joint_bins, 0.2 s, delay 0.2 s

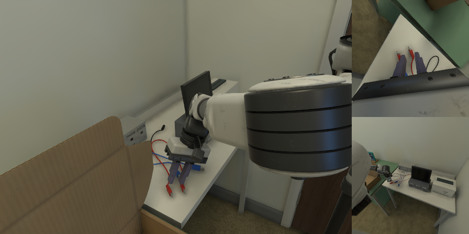R joints -66 104 108 137 -65 -75 158, 631 63 58, 29 23 -93, 75 54 37, 24. Torso joints 627. Base. Camera 456 534 520, 30 -83 -46, -95 -31 -4

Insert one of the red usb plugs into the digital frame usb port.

137 126 133 130 130 121 120 43 128 128 128 128
